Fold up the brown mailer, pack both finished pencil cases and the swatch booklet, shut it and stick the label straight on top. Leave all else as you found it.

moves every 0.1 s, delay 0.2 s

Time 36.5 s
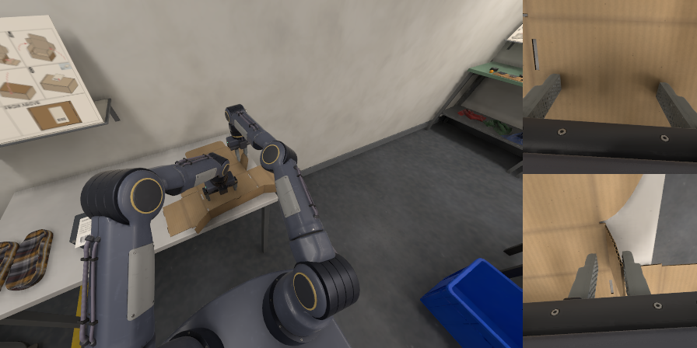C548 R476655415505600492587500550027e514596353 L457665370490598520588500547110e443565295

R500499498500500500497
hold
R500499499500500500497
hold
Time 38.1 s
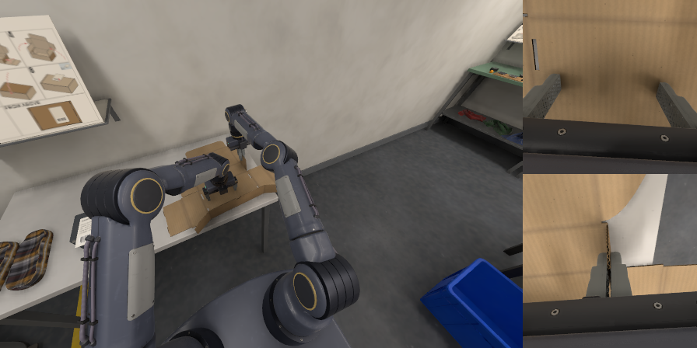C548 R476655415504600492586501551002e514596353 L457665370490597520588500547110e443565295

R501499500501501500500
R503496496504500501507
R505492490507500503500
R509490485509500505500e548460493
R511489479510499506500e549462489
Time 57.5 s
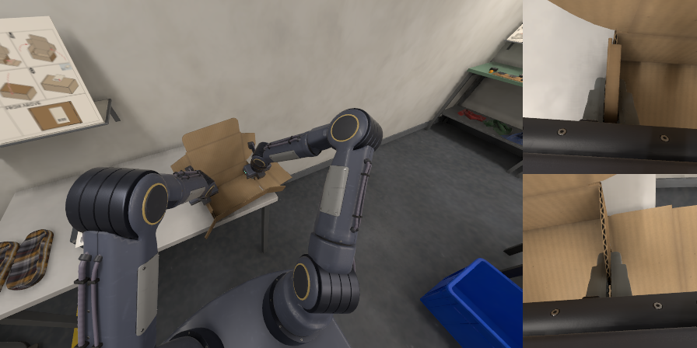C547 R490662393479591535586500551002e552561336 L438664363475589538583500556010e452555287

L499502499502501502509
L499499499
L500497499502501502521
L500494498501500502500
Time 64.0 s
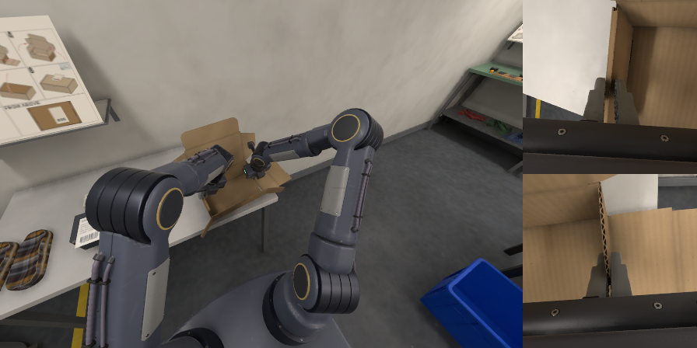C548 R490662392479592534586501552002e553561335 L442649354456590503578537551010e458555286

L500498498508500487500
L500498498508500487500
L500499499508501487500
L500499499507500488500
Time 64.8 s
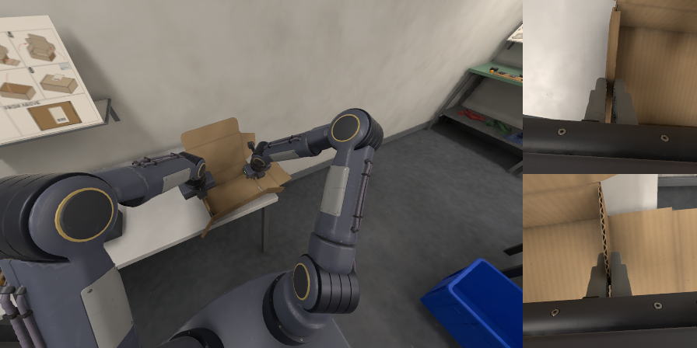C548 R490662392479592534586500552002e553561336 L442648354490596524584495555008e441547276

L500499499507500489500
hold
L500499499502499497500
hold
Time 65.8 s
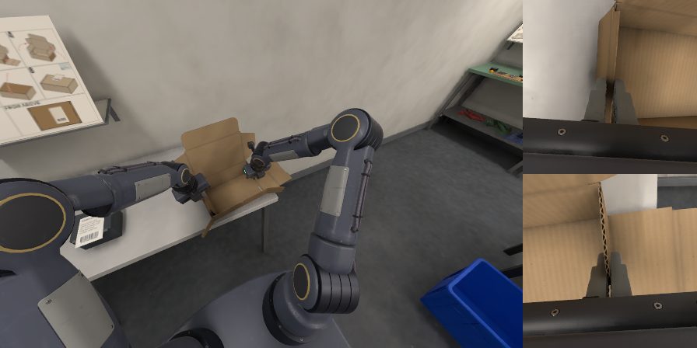C548 R490662392479592534586500552002e553561336 L443648354505594534581476553008e431545272

L499483494499502502540
L498482493498504503534
L498481491497509505500
L498480488496513506509
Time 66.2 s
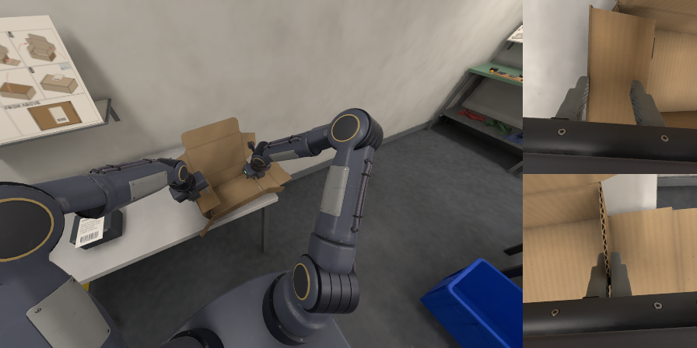C548 R490662393479592534586500551002e553561336 L442644352504594533583478552054e431544269

L498483487495516506500
L498486487495517505500
L499490488495518504500
L500491488496518504504
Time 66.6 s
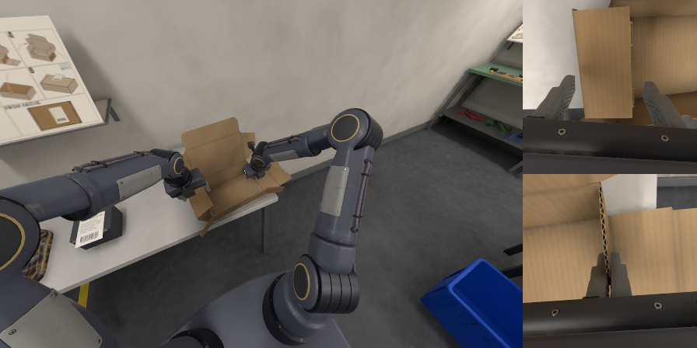C548 R490662393479592535586500551002e553561336 L441636347502596527593489535078e429541263

L500494487496517504500
L500495486496517503500
L500496486496517503500
L501496486496518503500
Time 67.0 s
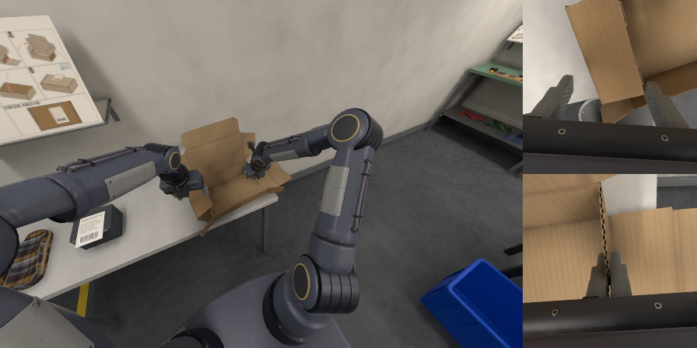C548 R490662393479592535586500551002e553561336 L441633343502598521599495514082e427541261

L503497486495518503500
L502498486495517502503
L502498487496515502500
L502499489497513502500
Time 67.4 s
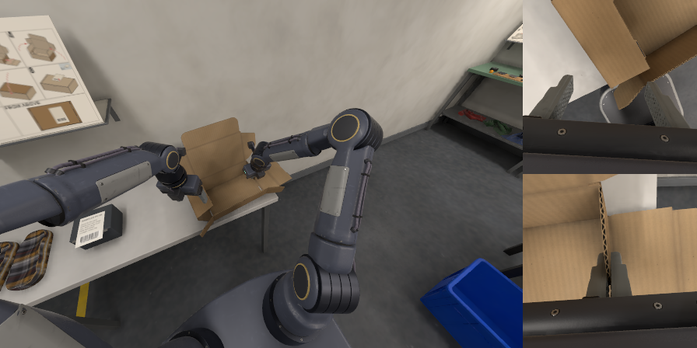C548 R490662393479592535586500551002e553561336 L442631337502599513599500486082e424541259

L502499493
hold
L500500499500500500500
L500500499
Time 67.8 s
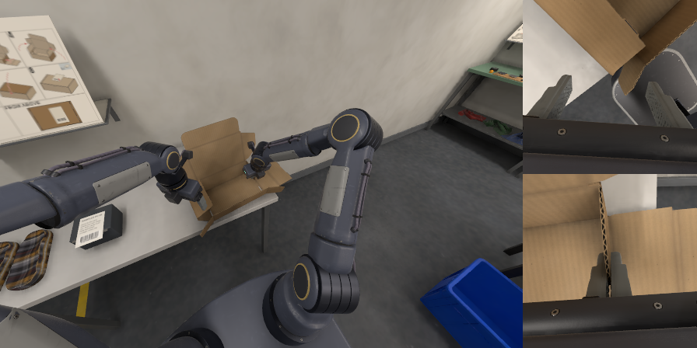C548 R490662393479592535586500551002e553561336 L442631334502600510596501471085e424541259

hold
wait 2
L505500503500506499505
L511501506500512498512
L515503509499516498500
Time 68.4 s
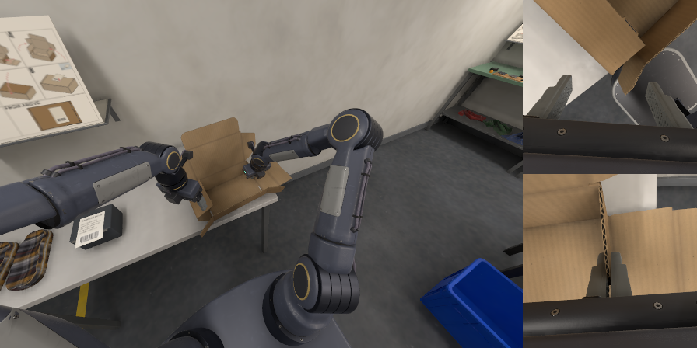C548 R490662393479592535586500551002e553561336 L443631334503600509595500469085e424541259

L517505510499518498512
L518507511499520498500
L519508511500521499500
L517508510500520500500
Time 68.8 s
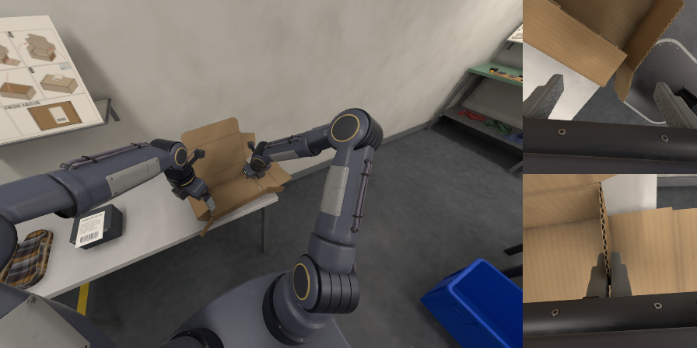C548 R490662393479592534586500551002e553561336 L450633338508599506584497446104e423544266

L517510510500520500505
L517512510500519500500
L516515509500518500500
L513521507499514500500
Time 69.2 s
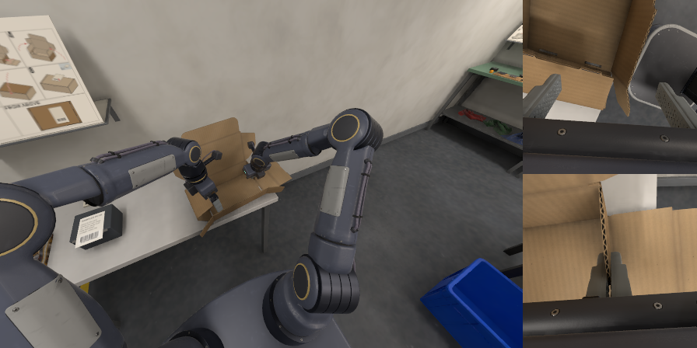C548 R490662393479592534586500551002e553561336 L456637343509600504568497426109e424547272

L508526504499507500500
L505530502499503499500
L501529500
L495526496500500499500
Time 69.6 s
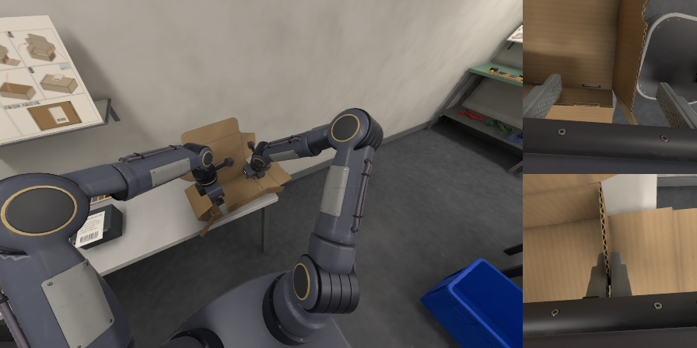C548 R490662393479592534586500551002e553561335 L461648346510600501554495416109e426554282

L490519493501500499500
L484510489502500498500
L480503486502500497500
L477500484502499496500
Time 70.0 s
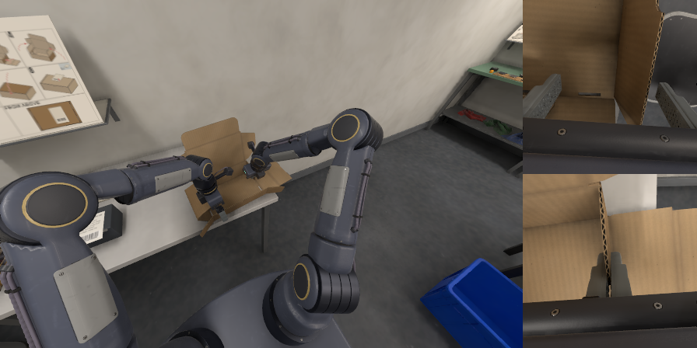C548 R490662392479592534586500551002e553561335 L458656343511599502554495416109e423556282

L476500484502499496500
L476500484
L478500485501500498500
L480500486
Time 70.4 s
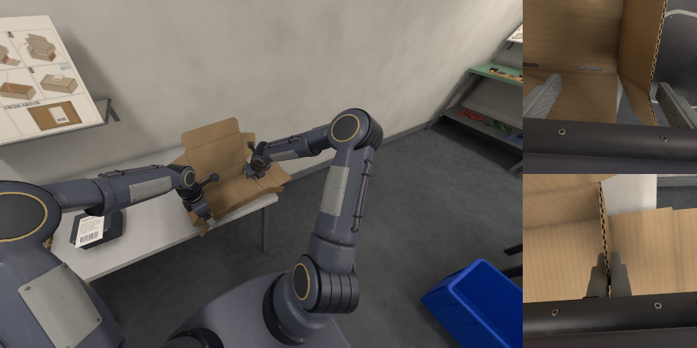C548 R490662393479592534586500551002e553561336 L448656337516599504554495416109e415553275

L482502488
L488508492
L493514495
L497515497
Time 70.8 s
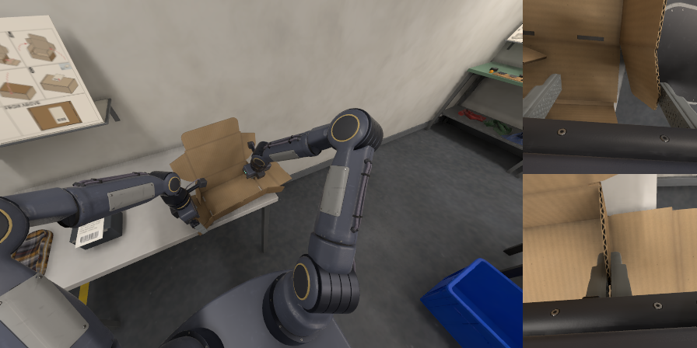C548 R490662393479592534586500551002e553561336 L441657333517598505554495416109e411552271

L499512498
L500511499
L500510499
L500506499
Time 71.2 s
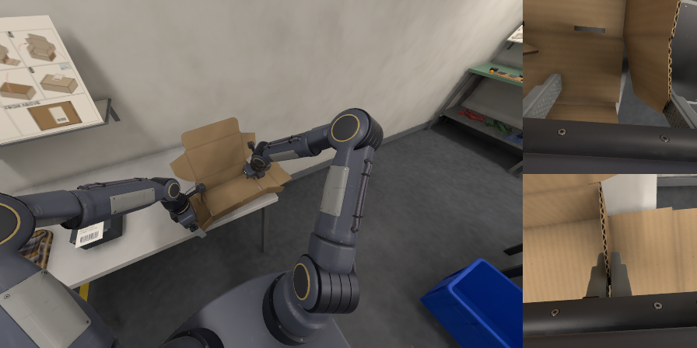C548 R490662393479592534586500551002e553561336 L440664332517598505554495416109e410555274

hold
hold
L500502499500500499495
L500503500
L499503502
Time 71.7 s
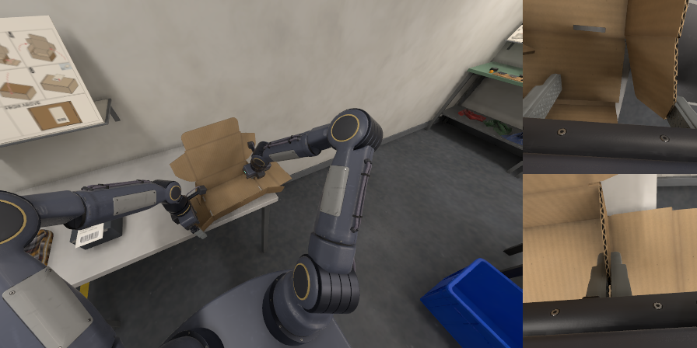C548 R490662393479592534586500551002e553561336 L440665332517598506554496416109e410555274

L497503504
L496503506
R500501499 L496503505499500499495
L496503505
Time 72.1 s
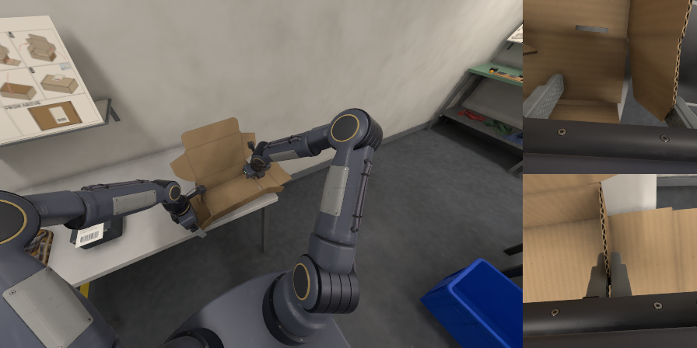C547 R490662393479592535586500551002e553561336 L439665334517598506554496416103e410556275

L496503505499500500495
L496504506
L496504506499501499495
L496504506
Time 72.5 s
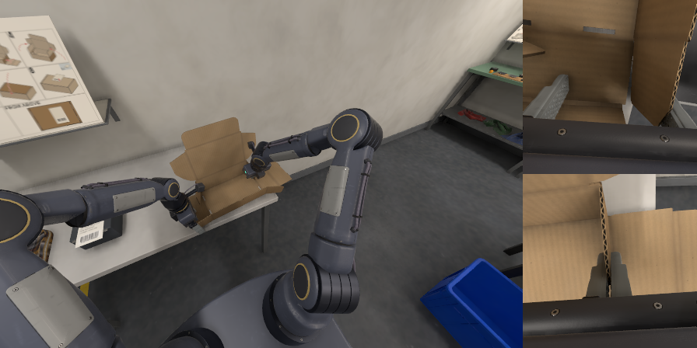C547 R490662393479592535586500551002e553561336 L438665336516598506554496416092e409557276

L496504506499500499495
L496504506
L497504506499500499495
L497504506
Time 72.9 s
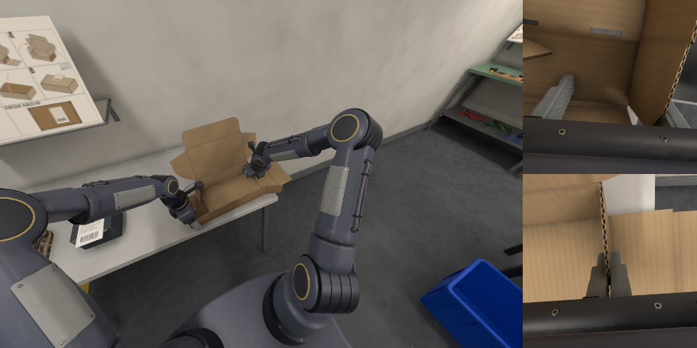C547 R490662393479592535586500551002e553561336 L436665338517598506554496416080e408558277

L497504506500500499495
hold
L499504502500500499495
hold
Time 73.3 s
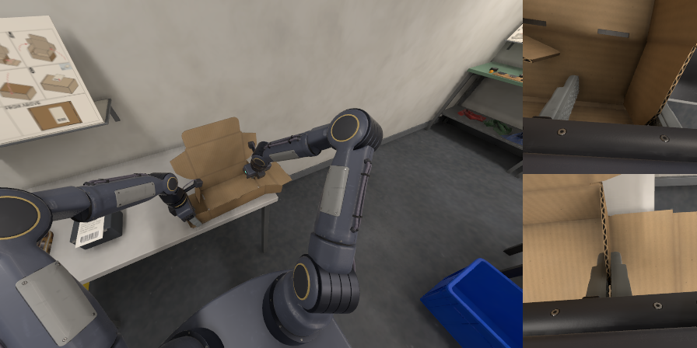C547 R490662393480591535586500551002e553561336 L435665340517598505554495416068e408559278

L501504499499501499495
hold
L502504498499501499495
L502503498499500499500
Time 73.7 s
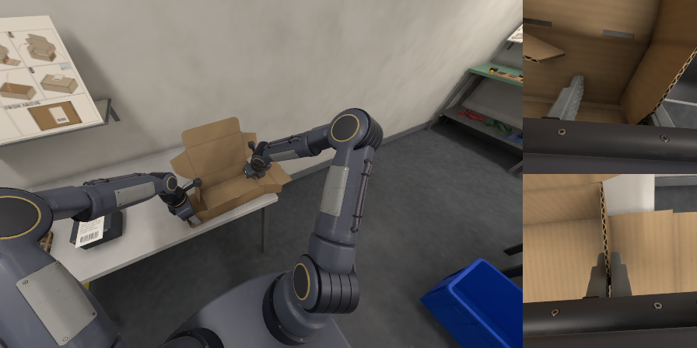C548 R490662393480592535586500551002e553561336 L434665341517598506554496416058e408559278

L502503497498500499495
hold
L502503497499500499495
hold
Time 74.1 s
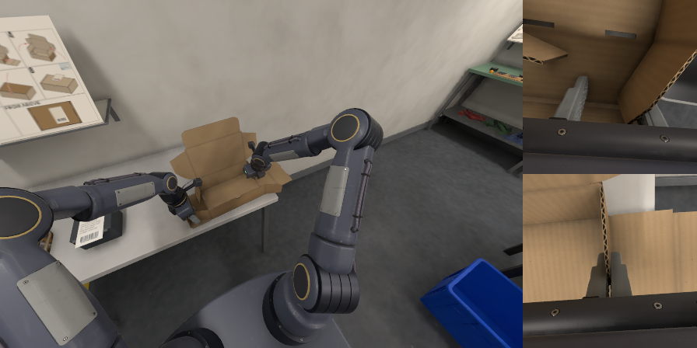C548 R490662393480592535586500551002e553561336 L434665341516598506554496416049e408559278

L502503497499500499495
hold
L501503497498501499495
hold
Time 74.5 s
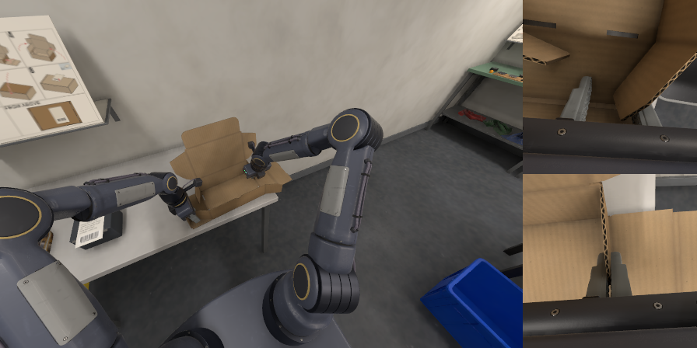C548 R490662393480592535586500551002e553561336 L434665341516598507554497416040e408559278

L501503497499500499495
L501502497499500499500
L501498499499502499504
L500495502499503499509
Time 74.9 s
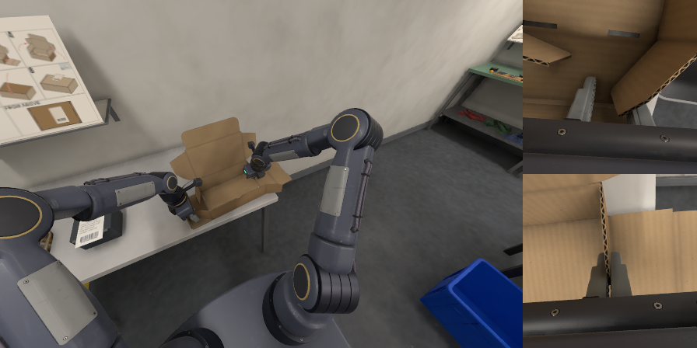C548 R490662393479592535586500551002e553561336 L434665341517598506554496416032e408560278

L499493506
L499493509500501500500
L501495513500501500500
L505497515
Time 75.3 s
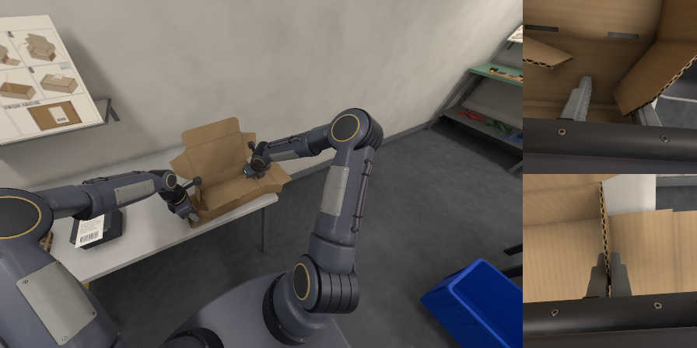C548 R490662393479592535586500551002e553561335 L434664343518598505551495414041e408560278

L510498516
L514499514
L516500511
L515500509
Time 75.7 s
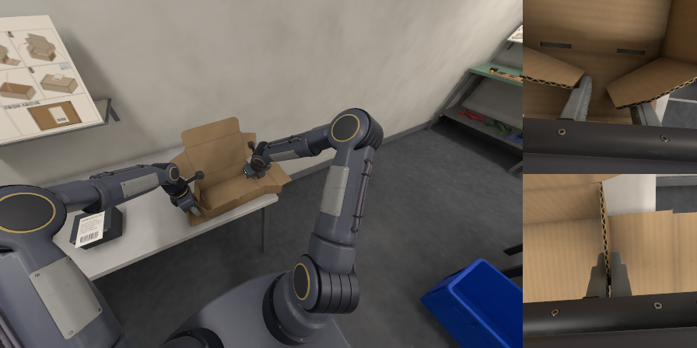C548 R490662393479592535586500551002e553561335 L437662349518598504551495414040e410563283

L514500508
L510496506
L502488501
L495479496
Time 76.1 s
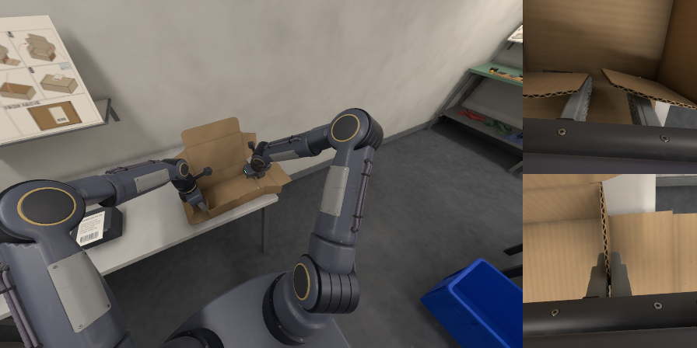C548 R490662393479592535586500551002e553561335 L443663353518598504551495414041e414564286

L490473494
L490469493500499500500
L490467493500498500500
L491465494501496501500
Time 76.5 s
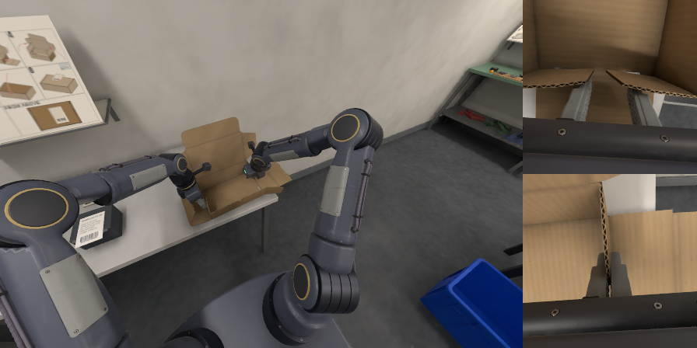C548 R490662393479592535586500551002e553561335 L441654352518598505551495414041e413559281

L493468495502493502500
L496474496502492502500
L498486498501495501500
L499496499500498500500
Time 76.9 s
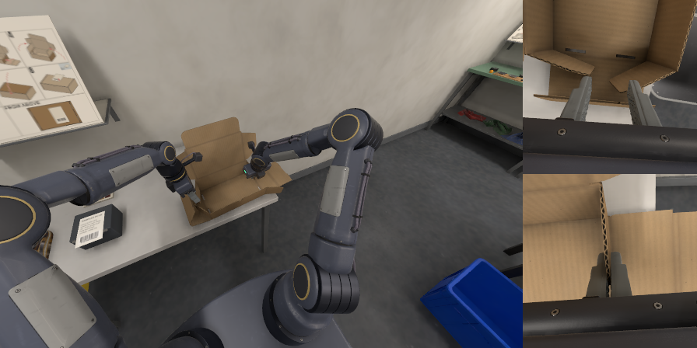C548 R490662393479592535586500551002e553561336 L437640350515599508557498418041e413553273

hold
hold
L499497498502494499504
L497495498503489499510
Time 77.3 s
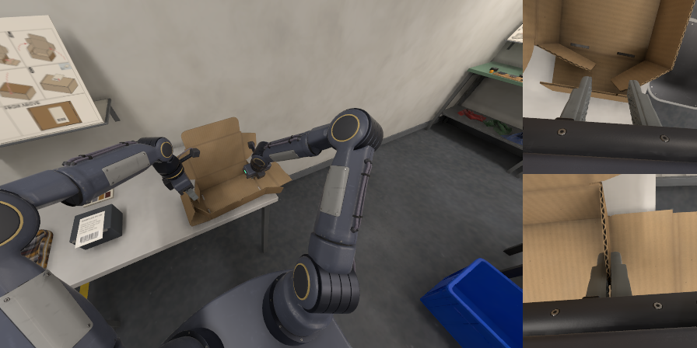C548 R490662393479592535586500551002e553561335 L437638350515599509560498420041e414552273

L496493498503484498500
L496493497503482497516
L495492498504481496500
L495493498504481496522
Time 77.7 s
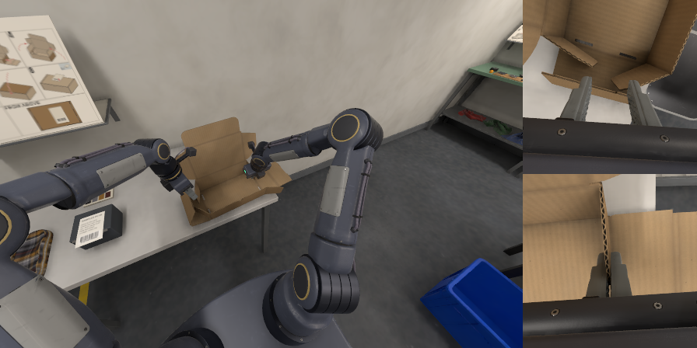C548 R490662393479592535586500551002e553561336 L436637349515598514572499431041e414549268

L495494499503481495500
L495495499503481495509
L495497499503481494500
L495497499503481494507
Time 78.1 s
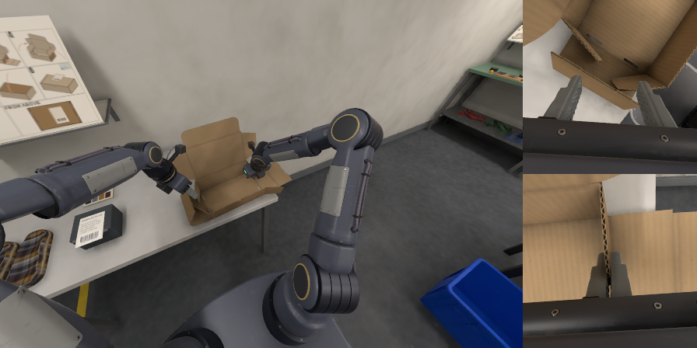C548 R490662393479592535586500551002e553561336 L434634349516596523588497453068e414546263

L495499500503482493500
L495499500503482493506
L495500500502482492500
L496500501501482492505
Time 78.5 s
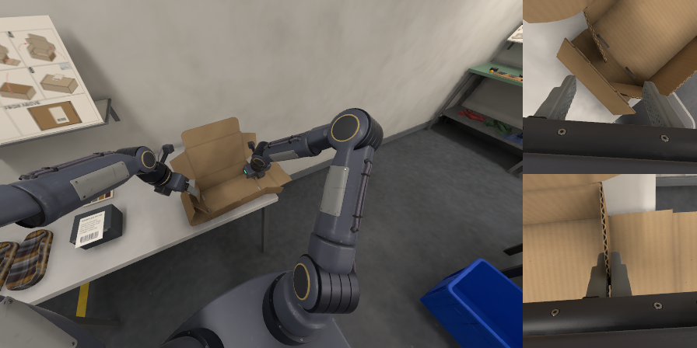C548 R490662393479592535586500551002e553561336 L432633349517593532597490478081e414545260

L495500502501482492500
L495500502502482492506
L495500503502482491500
L494501503502482491507
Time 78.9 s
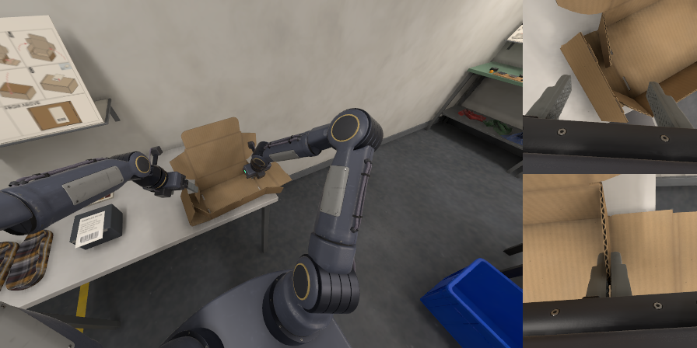C548 R490662393479592535586500551002e553561336 L430634350519590538598479503092e414544258

L494501504502483491500
L495502505503484490509
L494503507505485489500
L493505508506488488500
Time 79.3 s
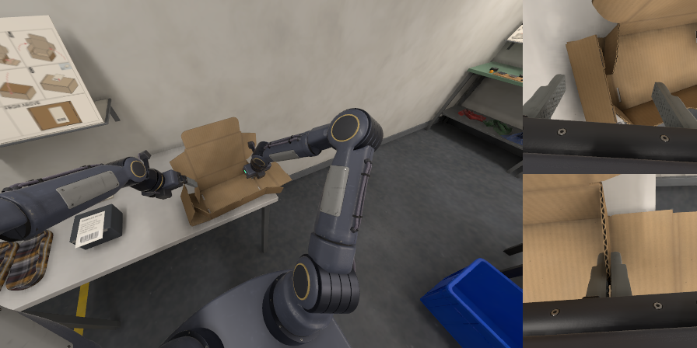C548 R490662393479592535586500551002e553561336 L428634352520587546590466526106e414544257

L494511509507494487500
L494518509507500487500
L496525508506503487500
L498530507505503488500
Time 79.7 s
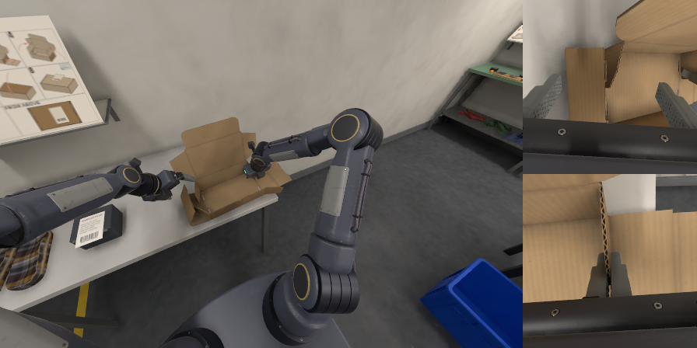C548 R490662393479592535586500551002e553561336 L425638356527578556578448534108e404550258

L501530505503502493500
L503526503
L508517504
L512510505
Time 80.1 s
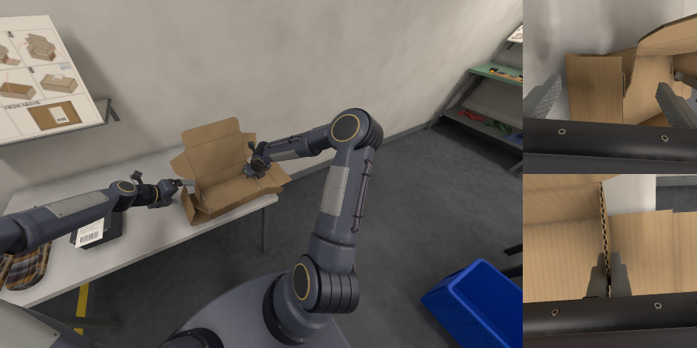C548 R490662393479592535586500551002e553561335 L425650359539571559572437529108e392562263

L514500506
L514493507500500500492
L514485507
L515481507500500500460
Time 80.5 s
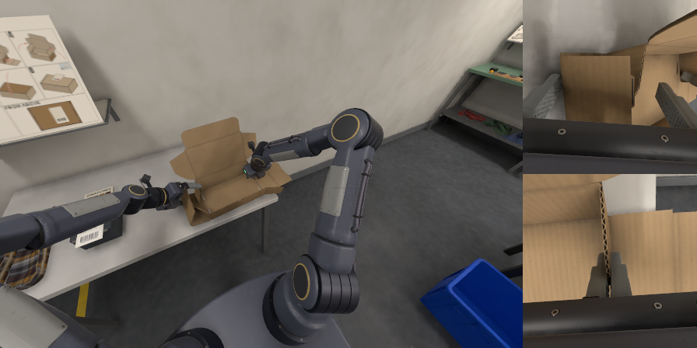C548 R490662393480592535586500551002e553561335 L429653361539571559572437529108e394563266

L518482509501500499460
L520488509501501499464
L511496505
hold
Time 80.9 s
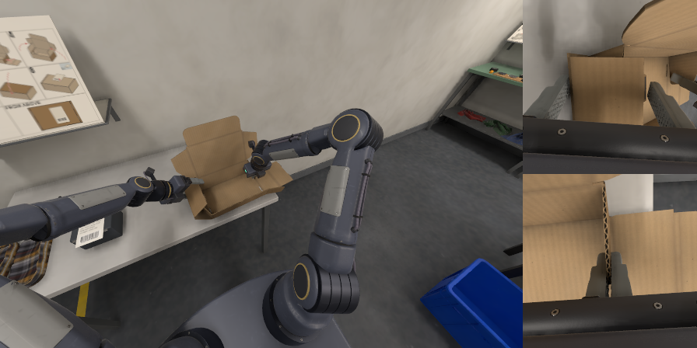C548 R491662393480592535587500550003e553561335 L434647364538571559572437529081e399559268

hold
L504499501501501499490
L505500501499500503490
L506502502497498508490
